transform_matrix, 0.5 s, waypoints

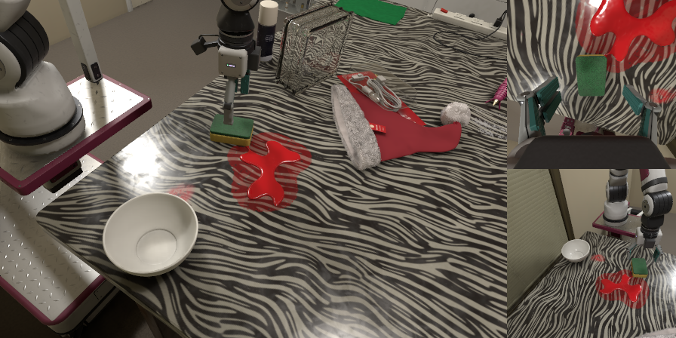R 650 256 93, 0 1 -100, 39 -92 0, 102. Camera 968 -234 547, -30 59 -75, 84 53 8
matrix: 0.923 0.385 0.004 0.650 0.385 -0.923 0.006 0.256 0.006 -0.004 -1.000 0.093; gripper: 0.102

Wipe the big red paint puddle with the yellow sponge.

matrix: 0.921 0.389 0.008 0.650 0.389 -0.921 0.008 0.255 0.011 -0.005 -1.000 0.088; gripper: 0.099
